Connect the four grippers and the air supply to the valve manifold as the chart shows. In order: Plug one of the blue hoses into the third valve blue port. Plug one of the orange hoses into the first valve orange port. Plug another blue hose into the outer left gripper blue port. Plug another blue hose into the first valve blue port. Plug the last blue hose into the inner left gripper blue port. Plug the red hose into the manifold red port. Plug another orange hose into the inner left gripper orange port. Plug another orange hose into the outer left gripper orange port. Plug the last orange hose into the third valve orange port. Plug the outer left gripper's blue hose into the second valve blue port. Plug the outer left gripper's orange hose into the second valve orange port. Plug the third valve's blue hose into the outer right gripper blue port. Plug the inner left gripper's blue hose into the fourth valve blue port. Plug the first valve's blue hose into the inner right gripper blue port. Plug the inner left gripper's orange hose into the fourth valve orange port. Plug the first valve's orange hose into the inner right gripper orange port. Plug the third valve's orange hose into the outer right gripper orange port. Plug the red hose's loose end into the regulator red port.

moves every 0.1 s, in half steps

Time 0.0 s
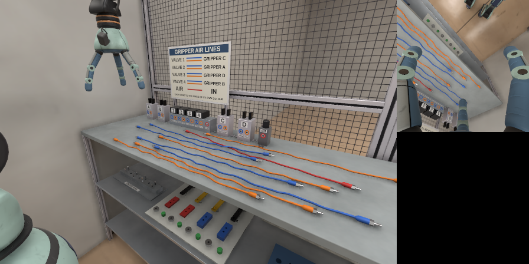C520 R437513397500600500406500533142t500418647i571541647m429541647e403434319

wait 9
Rt500501500i499499500m501499500
Ri496498501m504498501
Rt500520506i482490506m518490506
Rt500526507i482490505m518490505
Rt500526506i482490504m518490504
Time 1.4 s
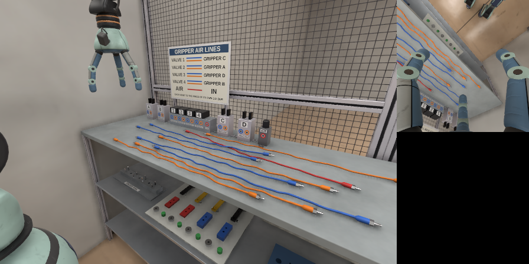C520 R437513397500600500406500533116t500435652i558533651m442533651e403434319

Rt500519502i482490502m518490502
Rt500513501i482490501m518490501
Rt500509499i482489499m518489499
Rt500508498i482490498m518490498
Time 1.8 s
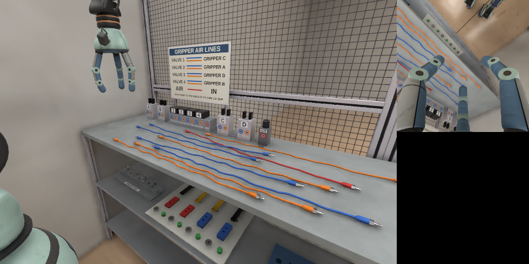C520 R437513397500600500406500533075t500454654i539523653m461523653e403434319

Rt500508498i483490497m517490497
Rt500510497i485491497m515491497
Rt500510496i486492497m514492497
Rt500509495i487492496m513492496
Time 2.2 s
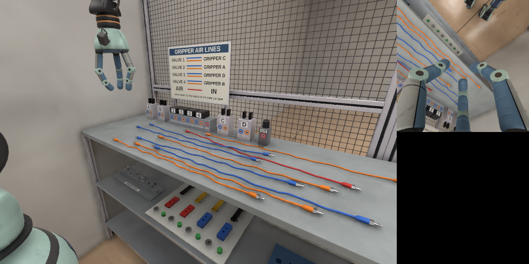C520 R437513397500600500406500533033t500467650i518510649m482510649e403434319

Rt500506496
Ri495497498 B502502498
B505506495
B508511492
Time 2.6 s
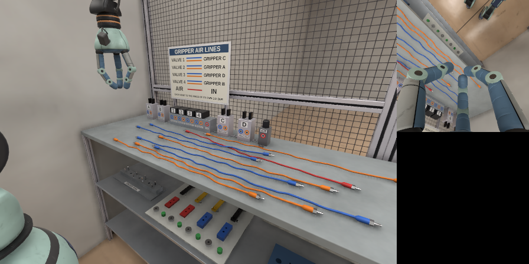C520 R437513398500600500406500534016t500473646i509505647m491505647e402434320

B511516489
B515520486
B518523483
B520526481
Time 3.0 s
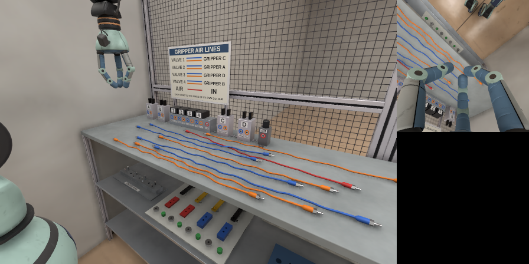C520 R434513405500600500407500537016t500473646i509505647m491505646e397434329

B522529479
B524532477
B526534475
B527535474
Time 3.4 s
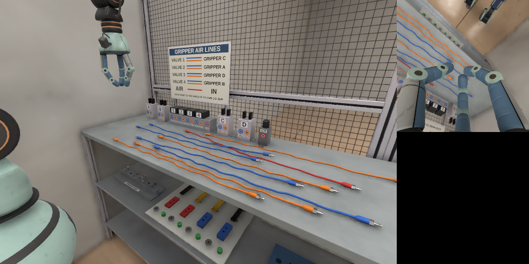C520 R431513416500600500410500543016t500473646i509505647m491505646e388434344

B528536473
B528536473
B528536473
B527535474
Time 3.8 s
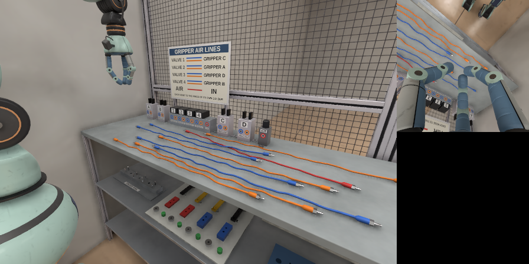C520 R428513432500600500414500551016t500473646i509505647m491505646e379434362

B525533476
B524532477
B523530478
B521527480
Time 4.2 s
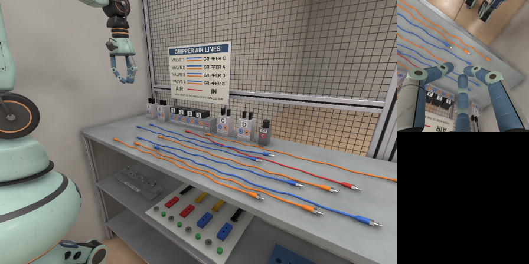C520 R427513445500600500418500557016t500473646i509505647m491505646e373434379

B518524482
B515520485
B512515488
B508511492
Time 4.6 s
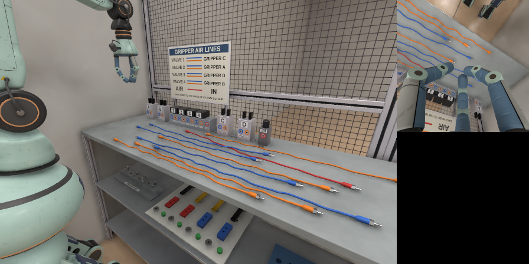C520 R426513454500600500421500561016t500473646i509505647m491505646e369434390

B505507495
hold
hold
hold
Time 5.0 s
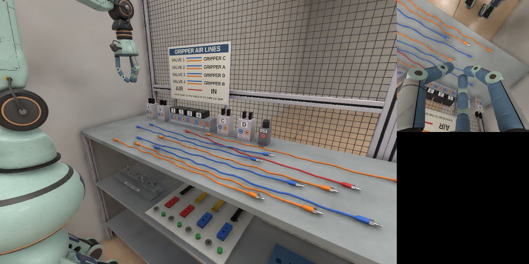C520 R426513455500600500421500562016t500473646i509505647m491505646e369434392

R503512516500510504500
R503524536500522506500
R506536553499532510500
R507540563501538512500
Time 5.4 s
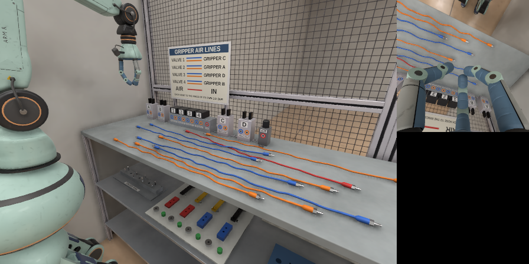C520 R427518462496600500432497573016t500473646i509505647m491505646e374435398

R506546567501540512500
R506548569503542514500
R506546569503544514500
R508546569501544514500
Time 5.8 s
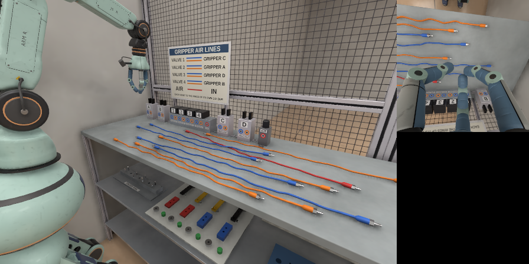C520 R428528477486599503459491591016t500473646i509505647m491505646e384440411

R508546569501542512500
R506548569503544512500
R504550569503544514500
R506552569503544514500
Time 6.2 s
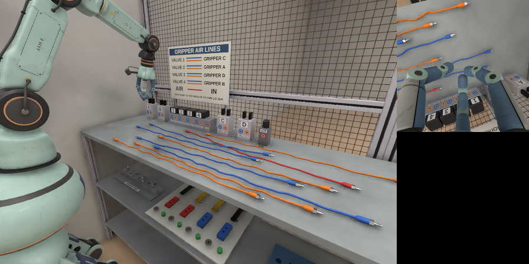C520 R430539492478597509492488599016t500473646i509505647m491505646e393446423

R508556569503542512500
R506558567503542512500
R506560567503542512500
R507562565503542512500
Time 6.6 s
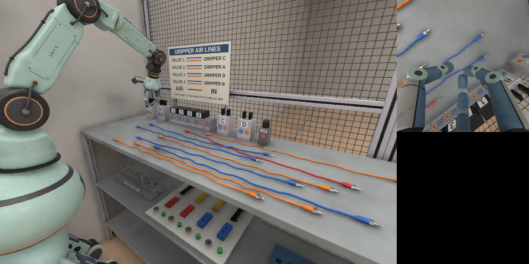C520 R431550506473595517521488597016t500473646i509505647m491505646e400455434

R505564565501542512500
R505564565501540512500
R505564563503540512500
R507560559503538512500
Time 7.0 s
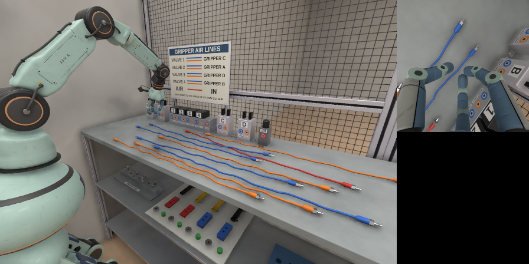C520 R432566522471592527554493584016t500473646i509505647m491505646e406466444

R506548547503530508500
R503534534503522506500
R501516518502512502500
hold
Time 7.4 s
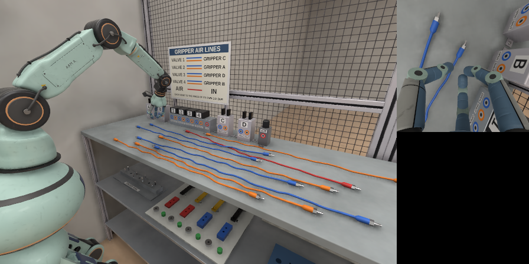C520 R433573530471590533568495573016t500473646i509505647m491505646e408472448

R500500500
hold
R500504500
R498516502498500498500
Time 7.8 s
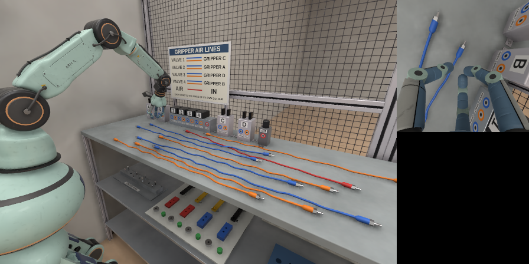C520 R433574530471590533568495573016t500473646i509505647m491505646e408472449

R494532505495502494500
R491542507493502491500
R491546507491500491500
R494540505493500493500
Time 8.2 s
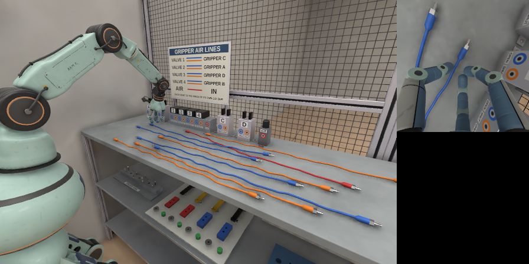C520 R432582531476593528568495573016t500473646i509505647m491505646e407476452

R496534504
R498528500500502498500
R500522500500500498500
R500514500
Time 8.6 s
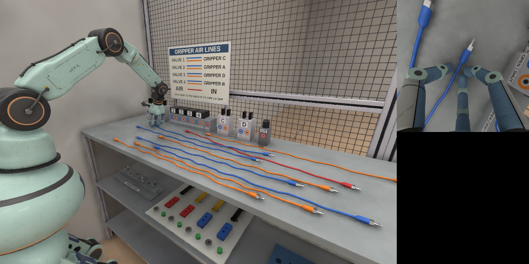C520 R431588531478594527568495573015t500474646i509505647m492504646e407479454

Rt500500501m498501502
Rt500500502m497501503
Rm495502503
Rt500500503m493502504
